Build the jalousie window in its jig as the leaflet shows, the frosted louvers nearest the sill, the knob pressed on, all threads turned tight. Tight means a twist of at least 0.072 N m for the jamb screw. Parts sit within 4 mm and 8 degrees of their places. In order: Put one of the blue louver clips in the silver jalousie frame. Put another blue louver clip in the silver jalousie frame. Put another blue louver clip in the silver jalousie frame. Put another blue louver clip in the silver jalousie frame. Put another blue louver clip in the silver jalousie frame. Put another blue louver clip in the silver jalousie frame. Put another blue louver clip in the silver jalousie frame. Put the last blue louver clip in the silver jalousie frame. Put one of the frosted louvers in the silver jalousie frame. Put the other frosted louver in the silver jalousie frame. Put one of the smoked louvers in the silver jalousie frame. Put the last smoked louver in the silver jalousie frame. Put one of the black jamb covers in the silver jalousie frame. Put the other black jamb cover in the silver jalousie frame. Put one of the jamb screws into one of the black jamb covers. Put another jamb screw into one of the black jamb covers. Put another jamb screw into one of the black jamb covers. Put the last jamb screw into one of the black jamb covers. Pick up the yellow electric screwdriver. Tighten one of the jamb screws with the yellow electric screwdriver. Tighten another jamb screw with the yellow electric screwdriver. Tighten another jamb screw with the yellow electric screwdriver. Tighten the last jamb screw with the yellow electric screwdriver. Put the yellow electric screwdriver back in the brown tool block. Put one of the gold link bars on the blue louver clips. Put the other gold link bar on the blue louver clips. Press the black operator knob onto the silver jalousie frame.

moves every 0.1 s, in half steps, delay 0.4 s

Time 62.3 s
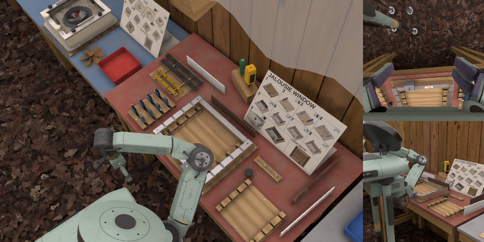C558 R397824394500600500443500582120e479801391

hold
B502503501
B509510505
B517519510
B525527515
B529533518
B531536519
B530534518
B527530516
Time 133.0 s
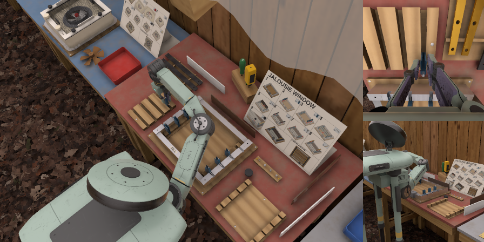C558 R432866509500600500577500564013e482817436

hold
hold
R500474500
R502444498
R507416493
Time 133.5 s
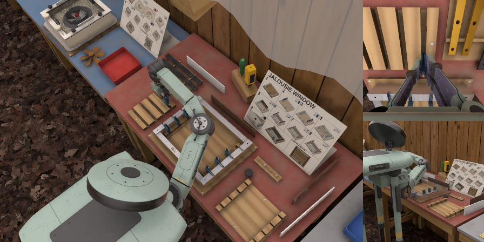C558 R432866509500600500577500564011e482817436

R516404487
R536406472
R557424454
R573454441
R582476434
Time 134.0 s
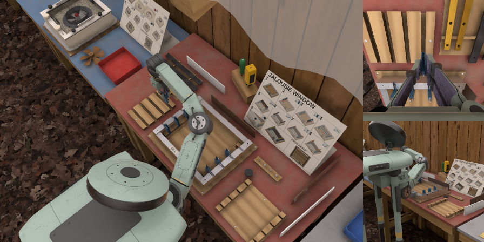C558 R433850508500600500577500564011e480810434

R586494431
R588500429
R586504431
R590506429
R588506429
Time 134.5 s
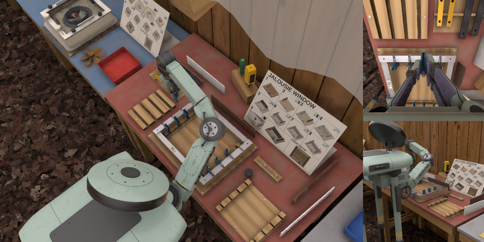C558 R453838493500600501577500564011e498804418

R590504429
R588504431
R588504429
R588504429
R588506429
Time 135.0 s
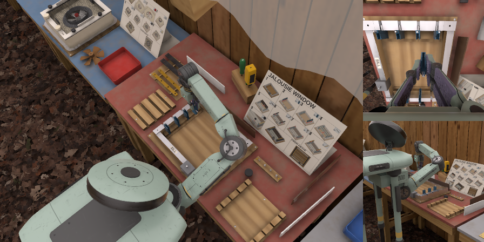C558 R476839474500600501577500564011e515805397

R586508431
R586512431
R582528434e514510413
R575544437e510512413
R559560450e511526431
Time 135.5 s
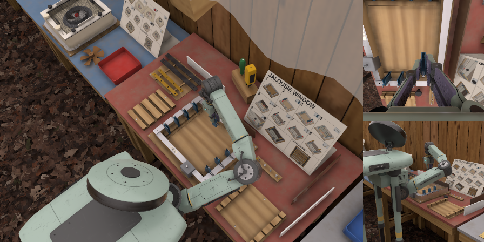C558 R497840457500600501577500564011e524809378

R543568463e512538449
R525558478e509532466
R512540488e500508478
R505522495e498496488
R502506498
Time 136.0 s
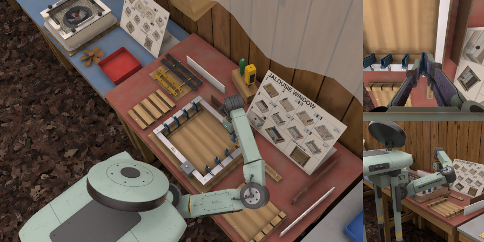C558 R516851441500600500577500564011e529815356

hold
hold
hold
R502502498
hold
R502506498
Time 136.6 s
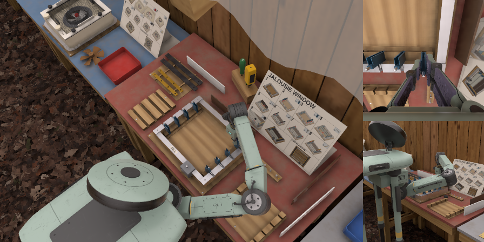C558 R519859438500600500577500564011e530818351

R500508500
R500510500
R500510500
R500510500
R500510500
R500508500
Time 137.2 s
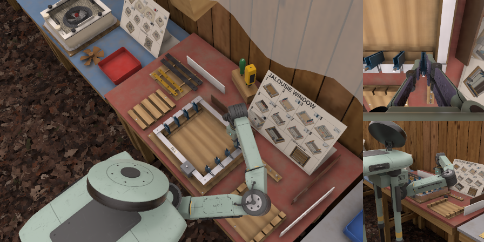C558 R519860438500600500577500564011e530819351

R500508500
R500510500
R500510500
hold
hold
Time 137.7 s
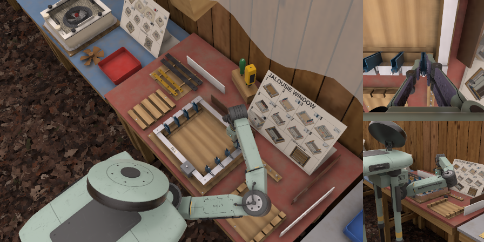C558 R519863438500600500577500564011e530820350

hold
R500500500500500500519
hold
hold
hold
hold
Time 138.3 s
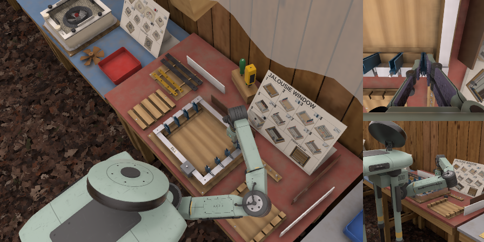C558 R519864438500600500577500564011e530821350

hold
hold
hold
R500476500500494500500
R500450500500486500500
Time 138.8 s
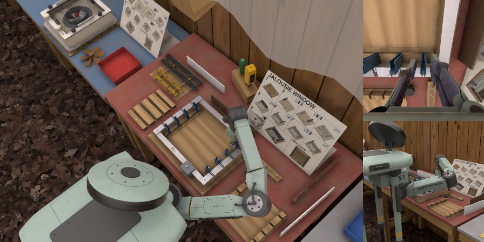C558 R519864438500600500577500564030e530821350

R502428498500476500500
R505418493500468500500
R510426486500464500500e489470498
R515438479500462500494e483460483
R521452468500460500500e486472474
R530464459500460500500e491490469
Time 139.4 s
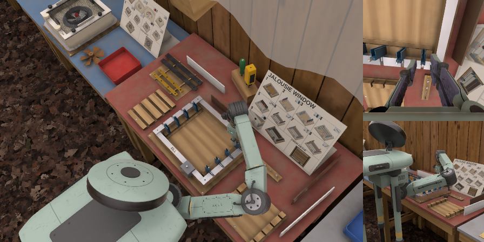C558 R519853438500600500567500574030e529817351

R536480449500462500500e489492455
R543492442498462500500e489498447
R548504433500462498500e486500439
R551516429500462498500e483506432
R552522425500462500500e479504431
